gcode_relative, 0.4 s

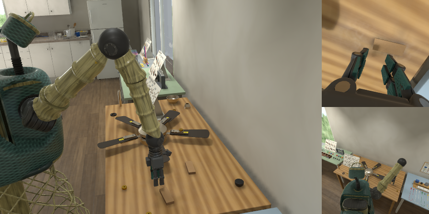R 493 -525 853, 2 1 -100, -32 -95 -2, 46. Base. Camera -87 -1488 1708, 50 78 -39, 83 -55 -4

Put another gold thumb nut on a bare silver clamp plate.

G91 G1 X-81.1 Y-67.2 Z-18.6 A-0.3 B0.2 C27.2 S45.5
